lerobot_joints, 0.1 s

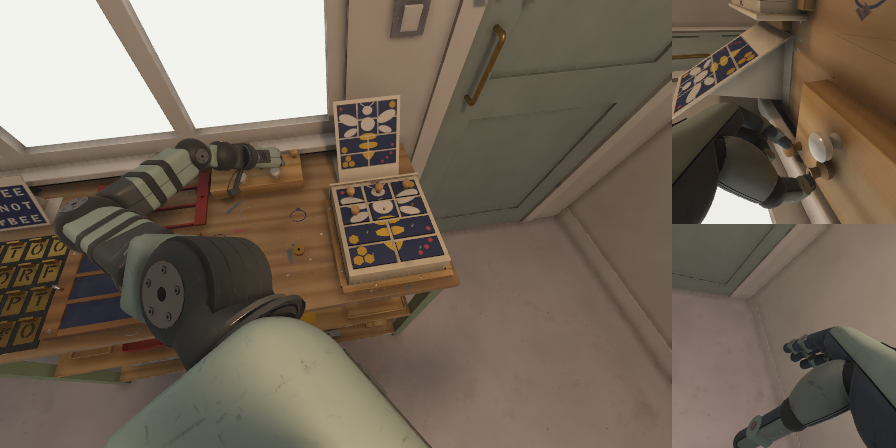R joints 153 -12 -60 123 -57 -9 -17, 430 -356 359, 0 0 -100, 100 0 0, 81, tips 13 -10 103, 18 89 104, 3 90 105, -11 90 102. L joints 128 120 44 92 30 0 -168, 368 612 90, 34 53 -78, -83 55 2, 20, tips 13 -16 104, 13 -62 105, 5 -37 63, -8 -34 56. Torso joints 797. Base. Head 47 58. Camera 99 52 716, 36 38 -85, 73 -69 0
{"right_j1.pos": 152.7, "right_j2.pos": -12.1, "right_j3.pos": -60.3, "right_j4.pos": 123.2, "right_j5.pos": -56.9, "right_j6.pos": -8.8, "right_j7.pos": -17.0, "right_grip.pos": 100, "right_thumb_x.pos": 12.5, "right_thumb_y.pos": -10.3, "right_thumb_z.pos": 103.3, "right_index_x.pos": 17.8, "right_index_y.pos": 89.0, "right_index_z.pos": 104.3, "right_middle_x.pos": 3.3, "right_middle_y.pos": 89.6, "right_middle_z.pos": 105.3, "right_ring_x.pos": -10.6, "right_ring_y.pos": 89.9, "right_ring_z.pos": 102.2, "left_j1.pos": 127.7, "left_j2.pos": 119.8, "left_j3.pos": 44.1, "left_j4.pos": 92.3, "left_j5.pos": 30.3, "left_j6.pos": 0.1, "left_j7.pos": -167.6, "left_grip.pos": 25, "left_thumb_x.pos": 12.7, "left_thumb_y.pos": -16.4, "left_thumb_z.pos": 104.0, "left_index_x.pos": 12.9, "left_index_y.pos": -62.1, "left_index_z.pos": 105.1, "left_middle_x.pos": 5.1, "left_middle_y.pos": -36.6, "left_middle_z.pos": 62.6, "left_ring_x.pos": -8.2, "left_ring_y.pos": -34.1, "left_ring_z.pos": 55.6, "t1.pos": 797.4, "forward.pos": 0.0, "left.pos": 0.0, "turn_left.pos": 0.0, "pan.pos": 46.7, "tilt.pos": 58.4}

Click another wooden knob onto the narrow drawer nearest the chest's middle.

{"right_j1.pos": 152.6, "right_j2.pos": -12.0, "right_j3.pos": -60.2, "right_j4.pos": 123.3, "right_j5.pos": -56.9, "right_j6.pos": -8.6, "right_j7.pos": -17.1, "right_grip.pos": 100, "right_thumb_x.pos": 12.5, "right_thumb_y.pos": -10.3, "right_thumb_z.pos": 103.3, "right_index_x.pos": 17.8, "right_index_y.pos": 89.0, "right_index_z.pos": 104.3, "right_middle_x.pos": 3.3, "right_middle_y.pos": 89.6, "right_middle_z.pos": 105.3, "right_ring_x.pos": -10.6, "right_ring_y.pos": 89.9, "right_ring_z.pos": 102.2, "left_j1.pos": 127.7, "left_j2.pos": 119.7, "left_j3.pos": 43.9, "left_j4.pos": 92.2, "left_j5.pos": 29.9, "left_j6.pos": -0.1, "left_j7.pos": -167.8, "left_grip.pos": 27, "left_thumb_x.pos": 12.7, "left_thumb_y.pos": -15.6, "left_thumb_z.pos": 104.2, "left_index_x.pos": 12.9, "left_index_y.pos": -63.2, "left_index_z.pos": 105.2, "left_middle_x.pos": 5.0, "left_middle_y.pos": -37.3, "left_middle_z.pos": 62.4, "left_ring_x.pos": -8.0, "left_ring_y.pos": -34.1, "left_ring_z.pos": 55.8, "t1.pos": 798.3, "forward.pos": 0.0, "left.pos": 0.1, "turn_left.pos": 0.0, "pan.pos": 46.7, "tilt.pos": 58.3}
